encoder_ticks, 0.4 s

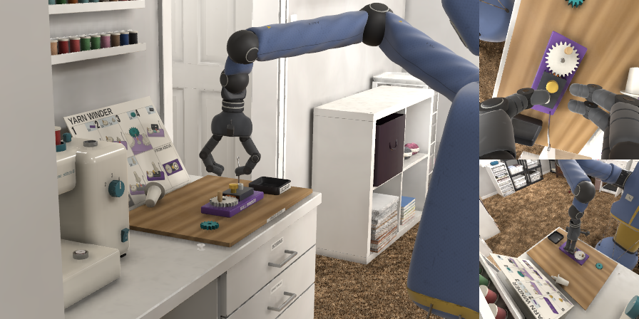R joints 115 17 -105 95 -79 20 133, 783 30 887, 6 1 -100, 82 57 6, 31, tips 0 -27 158, 15 26 160, -15 26 160. Torso joints 456. Camera -576 1587 1426, 63 -74 -23, -76 -65 0
3361,2237,856,3128,1145,2274,3563,31,0,-27,158,15,26,160,-15,26,160,456

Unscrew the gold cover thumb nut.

3399,2224,786,3133,1201,2341,3778,31,0,-27,159,15,26,160,-15,26,160,455
